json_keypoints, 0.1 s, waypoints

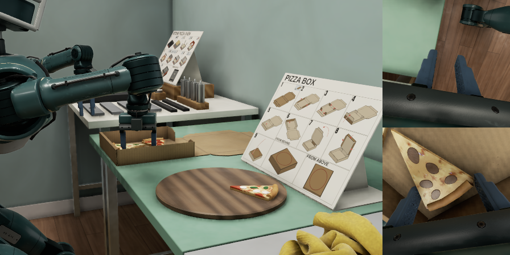R 405 -31 824, 0 0 -100, 93 -38 0, 80. L 296 257 906, 0 -17 -99, -100 -1 0, 28. Base. Camera 57 -1303 1198, 37 90 -22, 92 -38 0
{"right": {"points": [404.8, -30.9, 944.1, 358.2, -12.3, 824.2, 450.8, -49.9, 824.0]}, "left": {"points": [296.5, 278.0, 1024.4, 272.4, 257.0, 906.2, 320.5, 257.6, 906.1]}, "base": [0.0, 0.0, 0.000]}

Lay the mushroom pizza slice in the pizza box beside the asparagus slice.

{"right": {"points": [404.3, -31.3, 937.1, 358.7, -12.4, 817.1, 449.9, -49.8, 817.0]}, "left": {"points": [297.1, 278.4, 1024.8, 272.7, 257.3, 906.8, 320.8, 258.0, 906.5]}, "base": [0.1, 0.0, 0.000]}
